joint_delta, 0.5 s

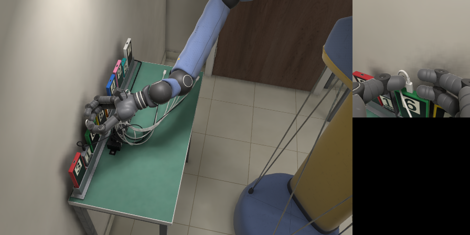R joints 17 49 -51 104 34 -41 144, 856 -390 986, 94 -16 -31, -21 -97 -14, 18, tips 0 -21 158, 15 19 160, -15 20 160. Torso joints 929. Base. Camera 896 324 1889, -28 -54 -79, -91 41 4

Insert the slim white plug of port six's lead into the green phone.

R493481480533601462400501t500500500i500501500m500500501
